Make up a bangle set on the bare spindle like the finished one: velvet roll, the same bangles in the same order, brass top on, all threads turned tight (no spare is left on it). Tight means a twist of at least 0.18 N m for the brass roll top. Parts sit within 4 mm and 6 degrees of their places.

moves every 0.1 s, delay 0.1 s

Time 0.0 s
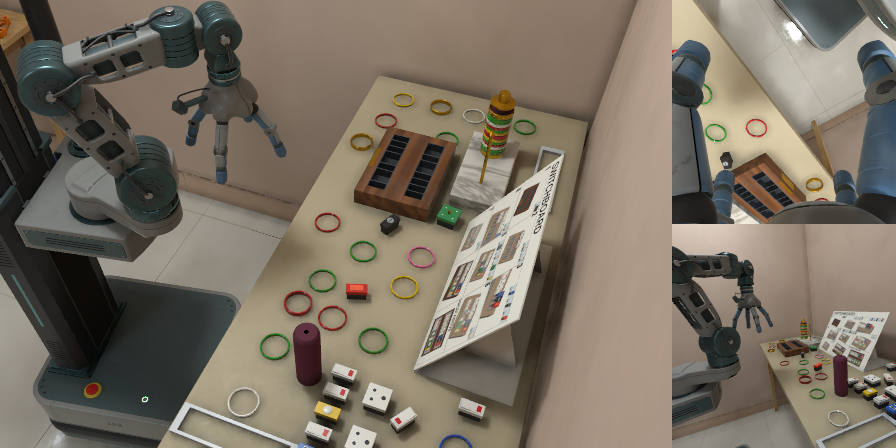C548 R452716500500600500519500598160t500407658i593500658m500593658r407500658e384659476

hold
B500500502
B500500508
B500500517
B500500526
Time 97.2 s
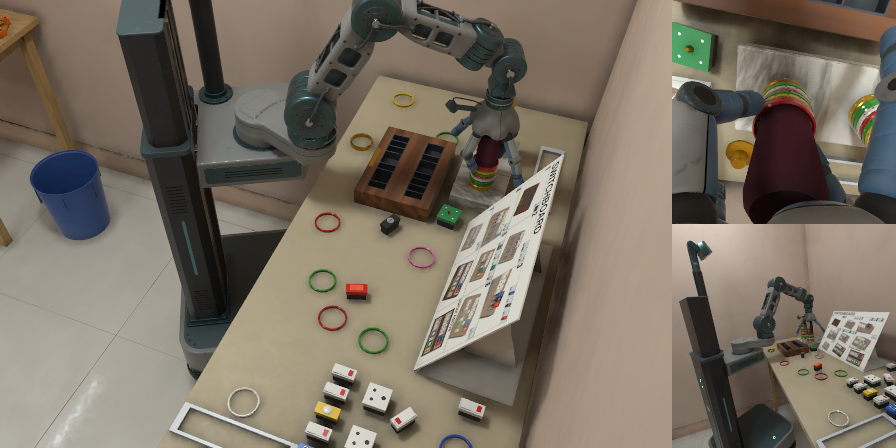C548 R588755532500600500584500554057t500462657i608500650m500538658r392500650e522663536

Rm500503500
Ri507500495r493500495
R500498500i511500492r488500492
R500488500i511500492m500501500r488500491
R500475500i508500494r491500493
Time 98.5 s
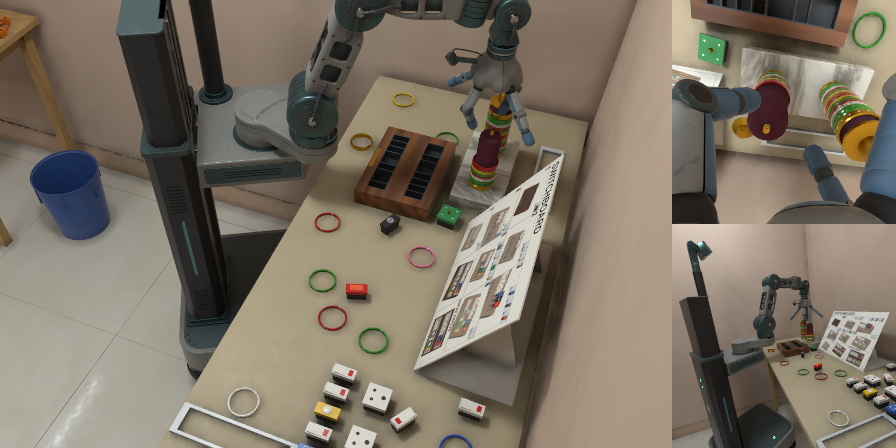C548 R585728540500600500584500554064t500458658i624500638m500542658r376500638e513658539

R477507550500499501500
R478512551
R478516550
R478518549501499500500
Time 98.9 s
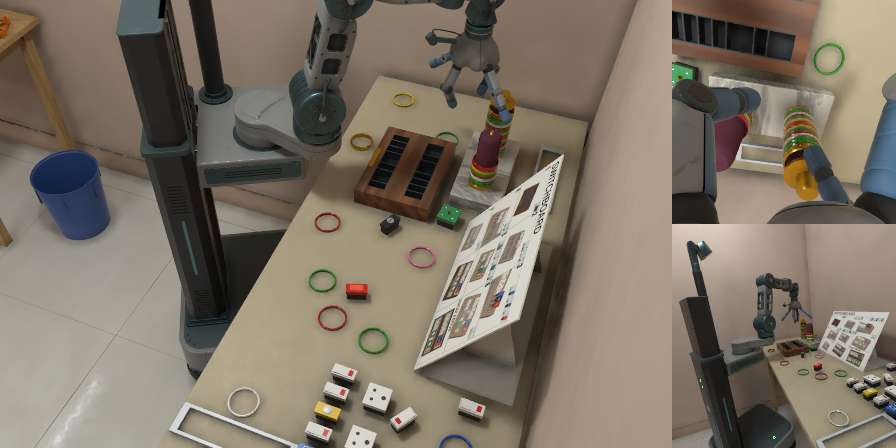C548 R576730561500600499584500555064t500458658i624500638m500542658r376500638e506656545

R478520548
R479521548
R479522547
R479523547
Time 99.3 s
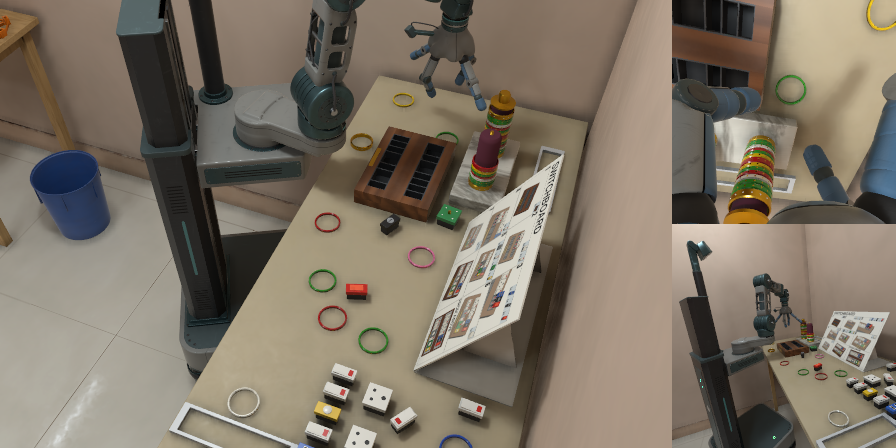C548 R567739581500600500583500555064t500458658i624500638m500542658r376500638e505655551

R479525546501499500500
R480526545
R480527545500499500500
R480528544
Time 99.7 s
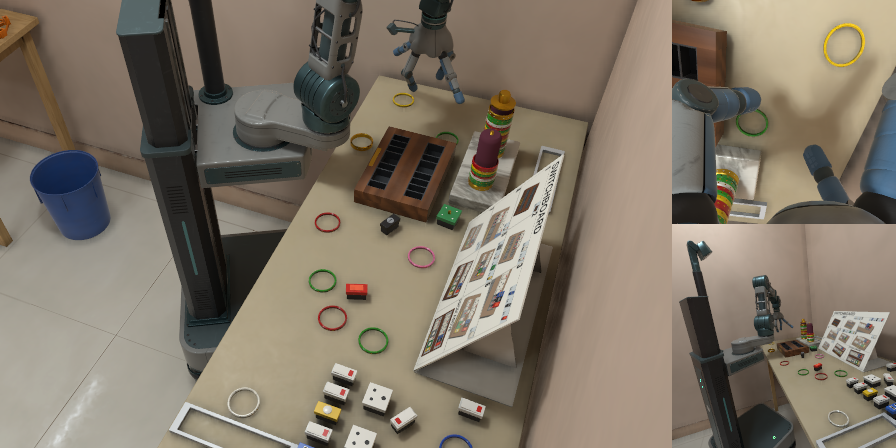C548 R559749601500600500583500556064t500458658i624500638m500542658r376500638e507656560

R481531542501499500500
R483531538e513508529
R487527528e511509523
R492521517
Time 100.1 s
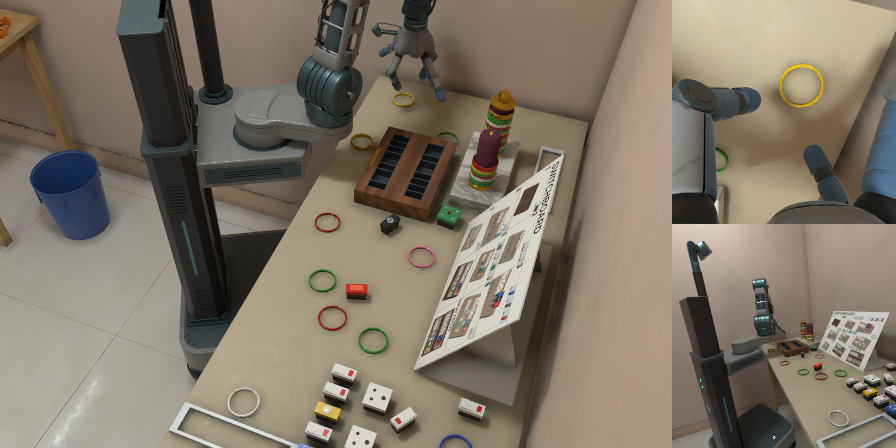C548 R551762619500600499583500556065t500458658i624500638m500542658r376500638e512658573

R497511508
hold
hold
hold
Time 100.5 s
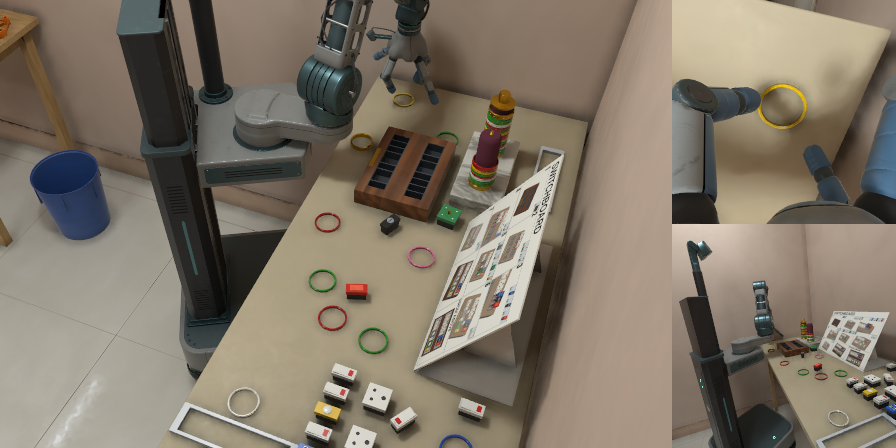C548 R549768624500600500583500556065t500458658i624500638m500542658r376500638e514660577

R500511499t500501500m500498500
R500521499500499500500t500503499i498500502m500495499r502500501
R501524499t500501500i499500500m500499500r500500499
R501520499r499500499
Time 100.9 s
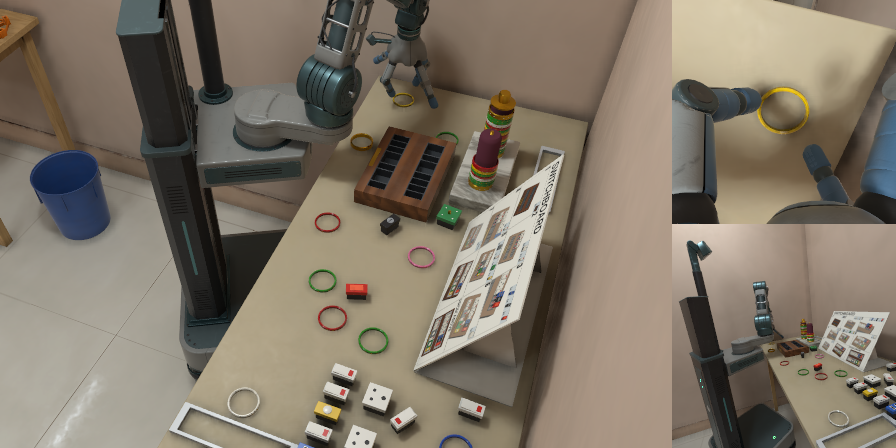C548 R549772624500600500582500557062t500460657i624500638m500540658r377500639e516661579

R500516499500500500500i501500499m500501500
R500512500t500505500m500495500
R500508501
R499506500t500505500
